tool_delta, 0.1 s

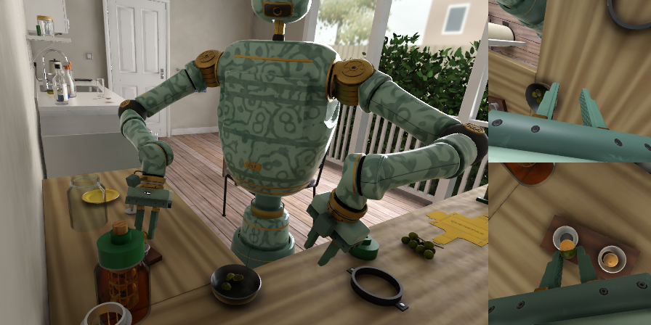R -230 452 702, -4 89 -45, -100 -1 8, 24. L 180 371 551, -20 94 28, 54 34 -77, 35. Base. Camera 1304, 2 32 95, 100 -7 0

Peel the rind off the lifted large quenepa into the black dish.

R503501500500481500498 L507506495500501500500 B500500500
